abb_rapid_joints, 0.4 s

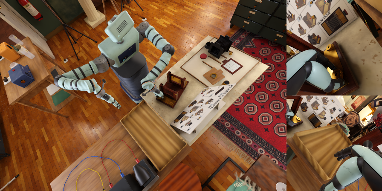R joints 111 120 -73 130 -103 75 -170, 459 -342 254, 0 0 -100, 99 17 0, 81, tips 13 -10 103, 18 89 104, 3 90 105. L joints 108 22 -88 86 92 -111 153, 575 -43 38, 0 0 -100, -90 -44 0, 11, tips 13 -23 104, 12 -55 106, 5 -37 54. Torso joints 107. Base. Camera 936 -271 1037, -43 12 -89, 63 75 -20
T_ROB_R: MoveAbsJ [111.1,119.8,-72.9,130.4,-102.9,74.6,-170.0], vmax, fine, tool0;
T_ROB_R: g_MoveTo 80.6;
T_ROB_R: Set_thumb [12.6,-10.3,103.3];
T_ROB_R: Set_index [17.8,89.0,104.3];
T_ROB_R: Set_middle [3.4,89.6,105.3];
T_ROB_L: MoveAbsJ [107.7,22.0,-88.4,86.0,92.5,-111.0,152.6], vmax, fine, tool0;
T_ROB_L: g_MoveTo 10.7;
T_ROB_L: Set_thumb [13.1,-22.8,104.3];
T_ROB_L: Set_index [12.4,-55.0,105.6];
T_ROB_L: Set_middle [5.4,-37.2,53.9];
Set_torso [107.2];
Set_base [0.0,0.0,0.0];

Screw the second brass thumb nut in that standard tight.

T_ROB_L: MoveAbsJ [107.7,22.0,-88.3,86.0,92.5,-111.0,152.6], vmax, fine, tool0;
T_ROB_L: g_MoveTo 18.4;
T_ROB_L: Set_thumb [13.1,-18.2,104.3];
T_ROB_L: Set_index [12.4,-59.6,105.6];
T_ROB_L: Set_middle [5.4,-37.6,55.7];
Set_base [-0.2,-0.3,0.0];
